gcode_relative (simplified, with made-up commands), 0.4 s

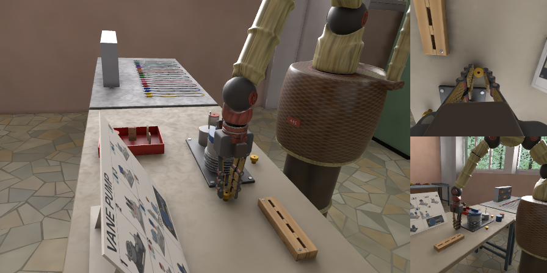R 628 148 35, 0 0 -100, 98 -20 0, 24. Base. Camera 1084 655 515, -53 -73 -43, -83 56 7

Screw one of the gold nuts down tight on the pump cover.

G91 G1 X-1.3 Y-1.3 Z20.9 A-0.2 B-0.4 C7.5 S0.0
